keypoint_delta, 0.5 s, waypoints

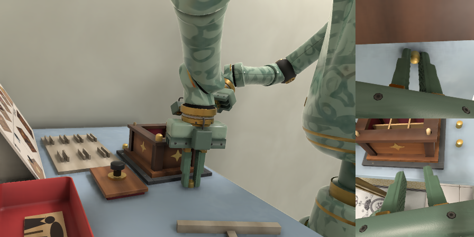R 69 132 753, -55 62 -56, -72 0 70, 26. L 46 216 513, 0 100 0, 97 0 25, 13. Base. Camera 231, 2 18 98, 100 -9 0

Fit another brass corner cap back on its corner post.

R500500500 L501462506487500497512500503 B500500500
